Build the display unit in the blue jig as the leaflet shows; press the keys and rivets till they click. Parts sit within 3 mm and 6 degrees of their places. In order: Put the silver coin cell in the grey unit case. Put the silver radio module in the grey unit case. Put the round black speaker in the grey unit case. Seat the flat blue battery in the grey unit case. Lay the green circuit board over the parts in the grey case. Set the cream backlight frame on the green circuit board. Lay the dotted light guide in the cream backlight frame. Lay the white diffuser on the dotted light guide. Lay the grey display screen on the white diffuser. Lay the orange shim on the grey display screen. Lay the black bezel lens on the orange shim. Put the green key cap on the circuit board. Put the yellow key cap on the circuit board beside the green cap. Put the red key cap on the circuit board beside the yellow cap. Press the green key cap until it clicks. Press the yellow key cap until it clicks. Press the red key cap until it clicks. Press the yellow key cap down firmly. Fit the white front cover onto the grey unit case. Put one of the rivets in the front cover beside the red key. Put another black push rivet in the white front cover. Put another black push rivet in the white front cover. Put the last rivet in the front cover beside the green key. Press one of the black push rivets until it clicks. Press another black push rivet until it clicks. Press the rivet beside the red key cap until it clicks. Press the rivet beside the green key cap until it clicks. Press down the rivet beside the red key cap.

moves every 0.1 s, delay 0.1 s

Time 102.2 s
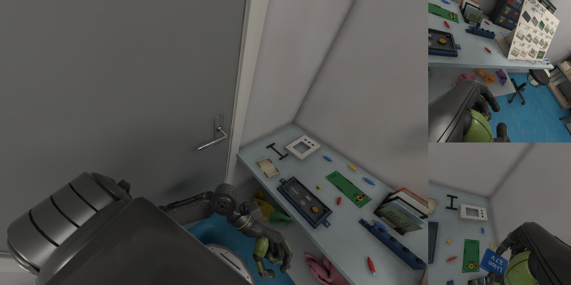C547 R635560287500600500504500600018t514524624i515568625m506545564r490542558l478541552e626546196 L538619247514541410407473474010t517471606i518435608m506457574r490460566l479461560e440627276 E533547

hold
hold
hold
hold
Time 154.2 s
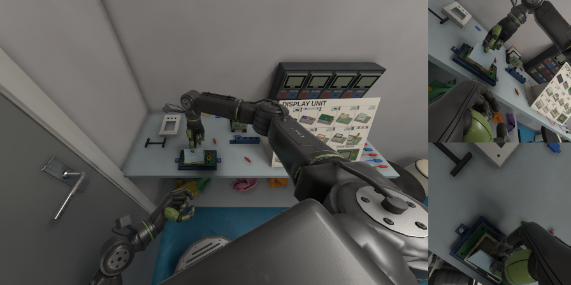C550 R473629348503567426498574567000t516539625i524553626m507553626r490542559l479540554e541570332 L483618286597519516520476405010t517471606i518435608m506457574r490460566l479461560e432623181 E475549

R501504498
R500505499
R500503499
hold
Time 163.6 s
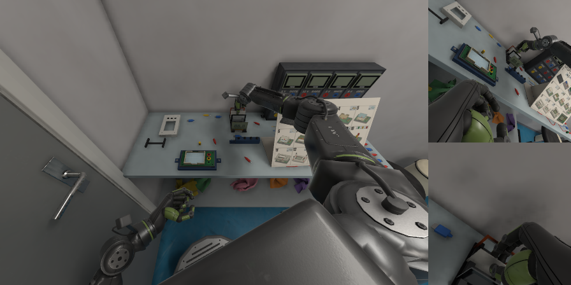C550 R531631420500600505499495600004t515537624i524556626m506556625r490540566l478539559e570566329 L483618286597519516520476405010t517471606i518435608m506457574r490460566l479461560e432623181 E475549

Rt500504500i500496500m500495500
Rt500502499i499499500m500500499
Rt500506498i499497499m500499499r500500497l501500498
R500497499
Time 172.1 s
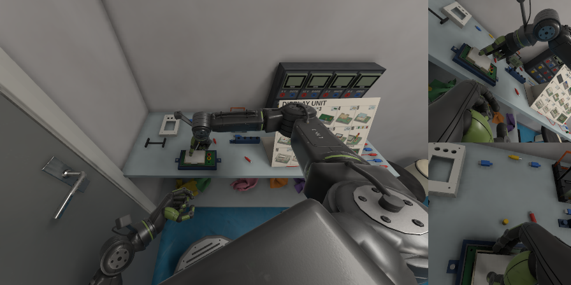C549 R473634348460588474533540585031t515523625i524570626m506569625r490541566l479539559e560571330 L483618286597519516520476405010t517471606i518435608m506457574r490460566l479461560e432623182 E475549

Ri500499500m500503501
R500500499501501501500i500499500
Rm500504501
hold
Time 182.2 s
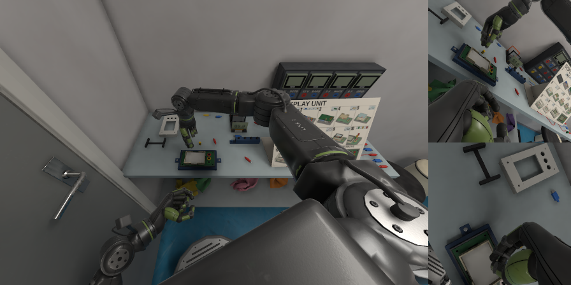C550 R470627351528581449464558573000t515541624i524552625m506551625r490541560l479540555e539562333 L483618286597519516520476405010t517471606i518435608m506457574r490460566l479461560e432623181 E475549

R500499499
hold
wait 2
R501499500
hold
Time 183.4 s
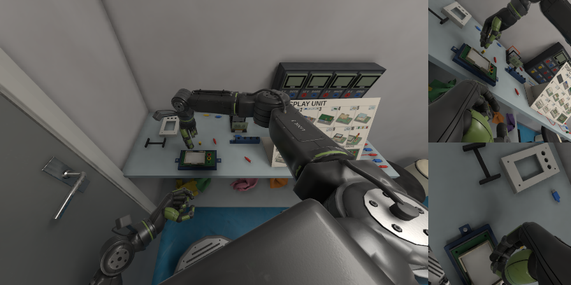C550 R470627351529580448464560572000t515541624i524552625m506551625r490541560l479540555e538562333 L483618286597519516520476405010t517471606i518435608m506457574r490460566l479461560e432623181 E475549

R500501502489500496500
R500502502486500495500
R500502502485500495500
R500502502487500495500
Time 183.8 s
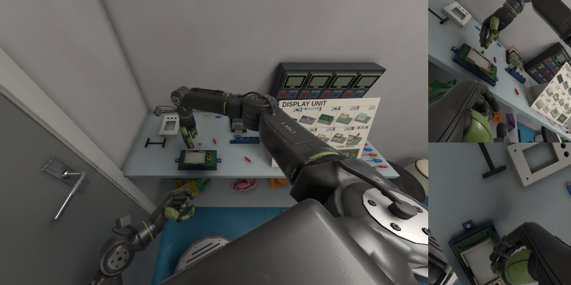C550 R470627351533568435468573560000t515541624i524552625m506551625r490541560l479540555e531564332 L483618286597519516520476405010t517471606i518435608m506457574r490460566l479461560e432623181 E475549

R500503501490500496500
R501503500494501498500
R503502498497503499500
R504502497499506500500
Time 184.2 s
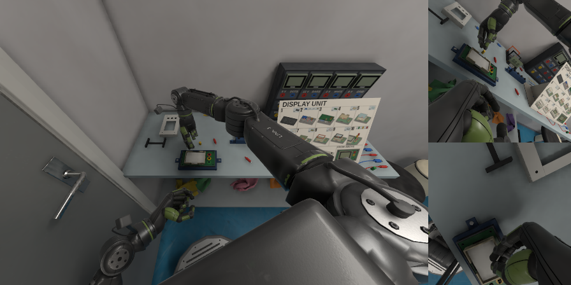C550 R471628351535556425473583550000t515541624i524552625m506551625r490541560l479540555e519566328 L483618286597519516520476405010t517471606i518435608m506457574r490460566l479461560e432623181 E475549

R506501495500511500500
R508500494501515500500e530499509
R508499493501517500500
R508498492500518500500
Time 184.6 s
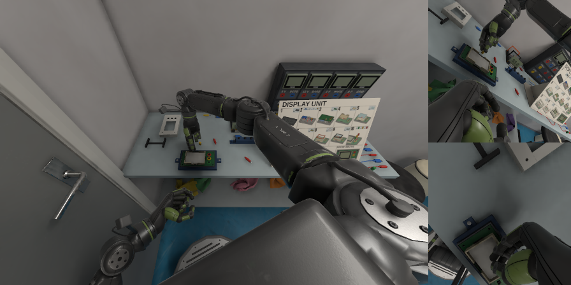C550 R472629349522557421482582554000t515541624i524552625m506551625r490541560l479540555e526567330 L483618286597519516520476405010t517471606i518435608m506457574r490460566l479461560e432623181 E475549

R508499492499516500500
R506499494500513500500
R504501496500508500500
R502502498500504500500
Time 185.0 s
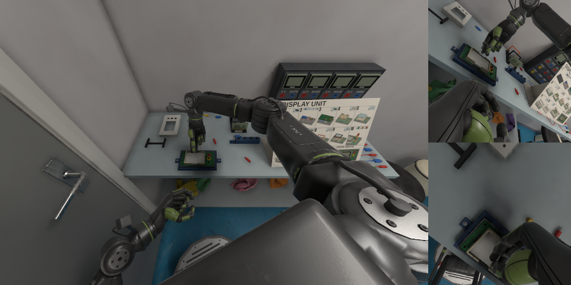C550 R474629347504557418494582557000t515541624i524552625m506551625r490541560l479540555e538568332 L483618286597519516520476405010t517471606i518435608m506457574r490460566l479461560e432623181 E475549

R501501498500502500500
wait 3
Ri499500500m500500499l500500501
Rt500497500i500504500m500504500r500500502l500500502
Rt500493501i501508501m500509501r500501503l501499503
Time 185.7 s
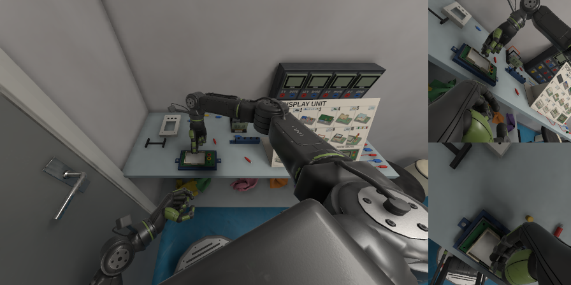C550 R475630346501557418496582556000t515541624i523552625m506551625r490541560l479540555e540568332 L483618286597519516520476405010t517471606i518435608m506457574r490460566l479461560e432623181 E475549

Rt500491501i501509501m500510501r500500504l501499503
Rr500500502l501499503
Rr500500502l500500502
Rr500500502
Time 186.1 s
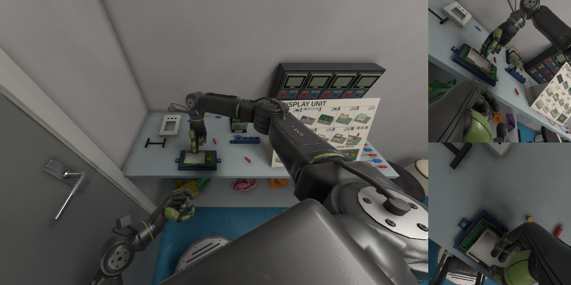C550 R475630346502557418496582556012t515533625i524561626m506561626r490541564l479539558e540568332 L483618286597519516520476405010t517471606i518435608m506457574r490460566l479461560e432623181 E475549

hold
R500499500503503501500t500497500i500503500m500503500r500499501
R501499501509509502500
R503499500512513502500t500496500i500503500m500503500
R503499499513514502500t500498500
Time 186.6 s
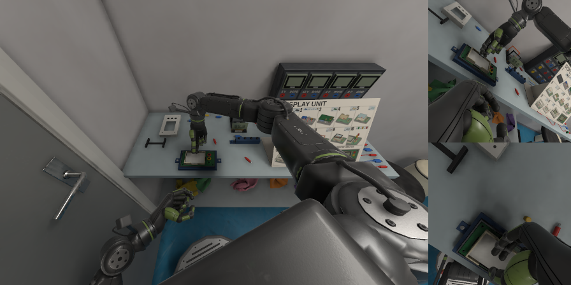C550 R475631347493564423500577564019t515530625i524564626m506564626r490540566l479539560e548568332 L483618286597519516520476405010t517471606i518435608m506457574r490460566l479461560e432623181 E475549

R501500498513514502500t500497500i500502500m500502500
R500501498513514503500e519494500
R500502499513514502500t500497500i500503500m500503500
R500502499513514502500
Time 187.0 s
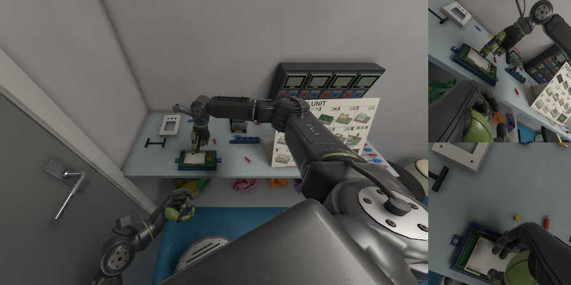C550 R475632348476577441512563577024t515527625i524566626m506566626r490540566l479539560e557565332 L483618286597519516520476405010t517471606i518435608m506457574r490460566l479461560e432623181 E475549

R500502499512513502500t500498500i500503500m500503500
R500502499510512502500
R500502498510511502500t500498500i500502500m500504500
R500502498510510501500
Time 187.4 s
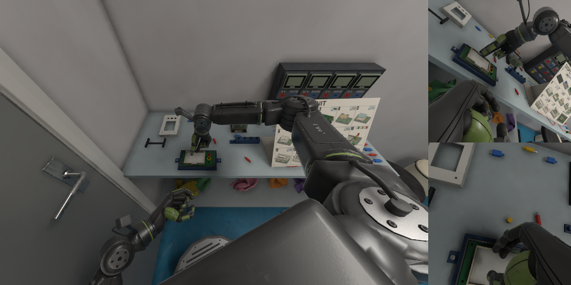C549 R474633349464585461526549583028t515525625i524569626m506568625r490540566l479539560e560566332 L483618286597519516520476405010t517471606i518435608m506457574r490460566l479461560e432623181 E475549

R500502498509510501500
R499502498508510501500m500503501
R499500498506507501500
R500500498503503501500m500503501
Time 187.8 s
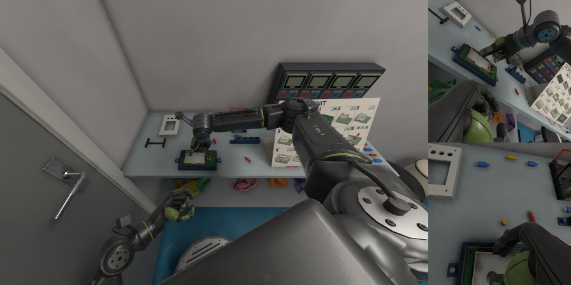C549 R473634349458588477537539584031t515524625i524570626m506570625r490540566l479539560e560567331 L483618286597519516520476405010t517471606i518435608m506457574r490460566l479461560e432623181 E475549

hold
hold
R500500501
R500500503
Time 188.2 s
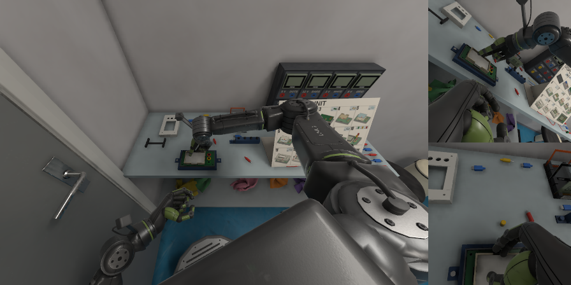C549 R473634349457588481539537584031t515524625i524570626m506570625r490540566l479539560e560568331 L483618286597519516520476405010t517471606i518435608m506457574r490460566l479461560e432623182 E475549

R500499505
R500499504
R500498500m500501500
R500498496m500499500
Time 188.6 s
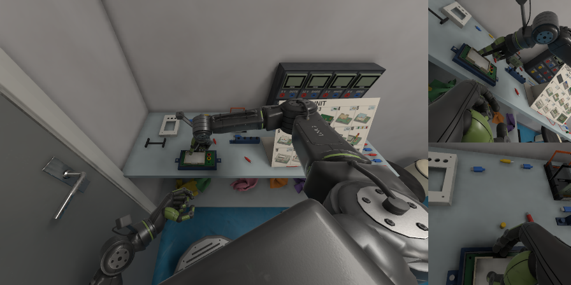C550 R473634351457588480539538584033t515524625i524570626m506572626r490540566l479539560e560567331 L483618286597519516520476405010t517471606i518435608m506457574r490460566l479461560e432623181 E475549

R500498495m500498500
R500498496
R500497500
R500495504
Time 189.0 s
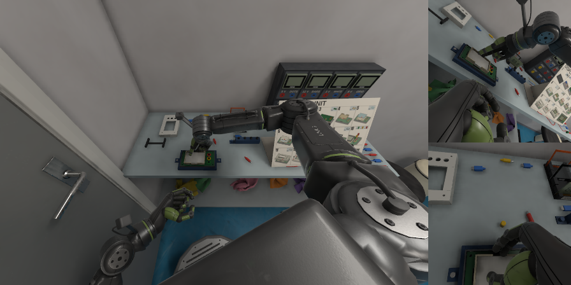C549 R473634349457588480538538584032t515524625i524570626m506571626r490540566l479539560e560568331 L483618286597519516520476405010t517471606i518435608m506457574r490460566l479461560e432623181 E475549

R500487504
R500479503
R500476502e500485503
R501479501e500488502
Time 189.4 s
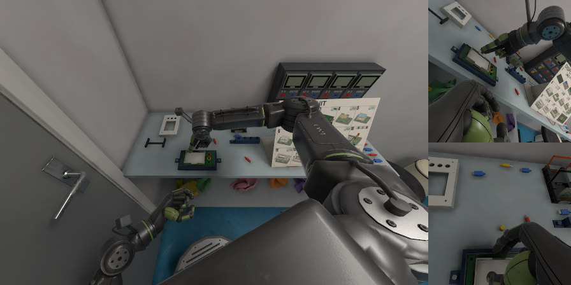C550 R473629351457588480538538584032t515524625i524570626m506571626r490540566l479539560e560565332 L483618286597519516520476405010t517471606i518435608m506457574r490460566l479461560e432623181 E475549

R500486500e500493501
hold
hold
hold
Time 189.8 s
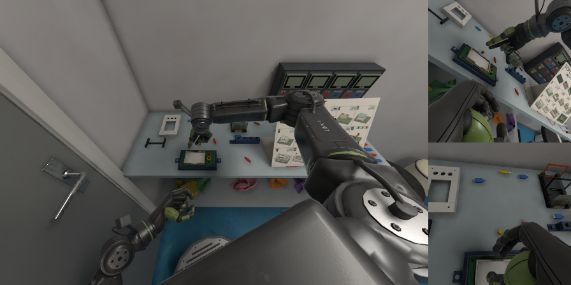C550 R473623352457588480539538584032t515524625i524570626m506571626r490540566l479539560e561561332 L483618286597519516520476405010t517471606i518435608m506457574r490460566l479461560e432623181 E475549

R508497505501500499500t500506500i500493500m500494500
R517495511502499498500
R526495518503495496500i500493500m500494500
R532496523505492494500i499498499
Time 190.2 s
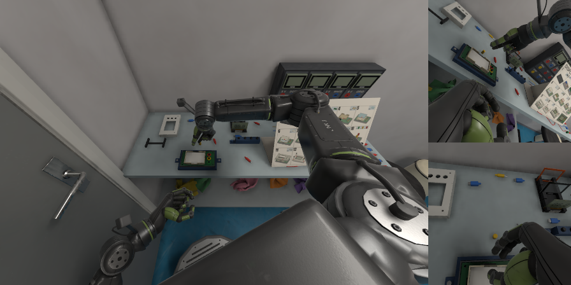C550 R478622355459589481538535586022t515528625i524564626m506565626r490540566l479539560e563561332 L483618286597519516520476405010t517471606i518435608m506457574r490460566l479461560e432623181 E475549

R536496527507491493500t501505499i499496499m500497499r500500499l500500499
R538496528508490492500t500503500i500499500r501500500l501500500e524490493
R538496527508490492500t500503499i500497500m500497499r500500499l500500499
R537496527508490492500t500499500i500501500m500501500r500500501l500500501
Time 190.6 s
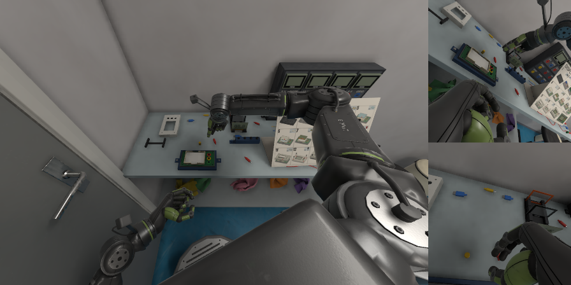C550 R497621370474596487526521594014t515532624i524561625m506562625r490540566l479539559e576557328 L483618286597519516520476405010t517471606i518435608m506457574r490460566l479461560e432623181 E475549

R537497527508490491500t499500500m500499500
R538497527508490491500t500500501i500501500
R538497526507490492500m500499500e518495491
R537496526507490492500r500500499e517493491
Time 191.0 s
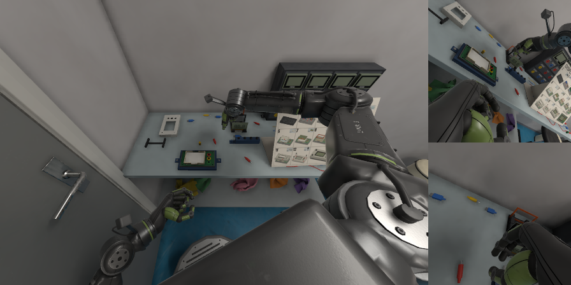C550 R512621381486599494515509599014t515532625i524562625m506561625r490540567l478539560e582556325 L483618286597519516520476405010t517471606i518435608m506457574r490460566l479461560e432623181 E475549

R535496525508491492500
R533497523507492493500
R526497519506493494500
R517497513504495496500
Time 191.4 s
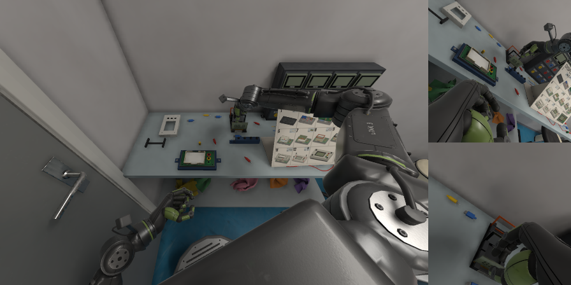C550 R528620393498600503501498600014t515533625i524561625m506561625r490540566l478539560e589554322 L483618286597519516520476405010t517471606i518435608m506457574r490460566l479461560e432623181 E475549

R508498505502498498500
R502499501
hold
hold
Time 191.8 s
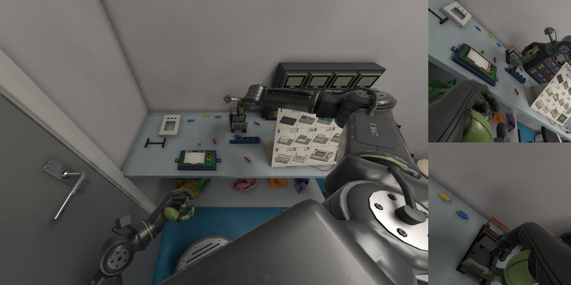C550 R531620396500600505498495600014t515533625i524561625m506561625r490540566l478539560e590554321 L483618286597519516520476405010t517471606i518435608m506457574r490460566l479461560e432623181 E475549

hold
hold
R499498498
R498498498
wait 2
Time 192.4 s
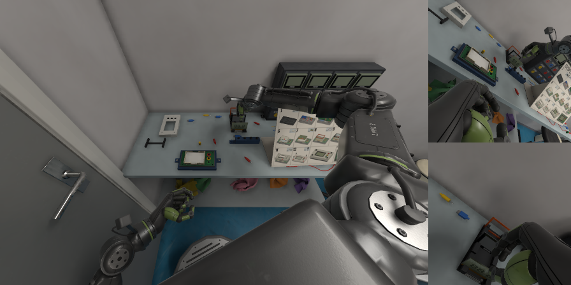C550 R531620395500600505498495600014t515533625i524561625m506561625r490540566l478539560e590554321 L483618286597519516520476405010t517471606i518435608m506457574r490460566l479461560e432623181 E475549

hold
R502507500500501500500
R503515502500503500500
R503517502500503500500
R502515502500502500500
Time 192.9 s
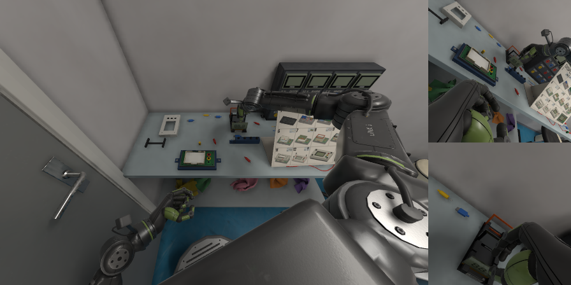C550 R531624396500600505501495600014t515533625i524561625m506561625r490540566l478539560e589555321 L483618286597519516520476405010t517471606i518435608m506457574r490460566l479461560e431623181 E475549

R501514500
R499511499
R500505499
R500500499
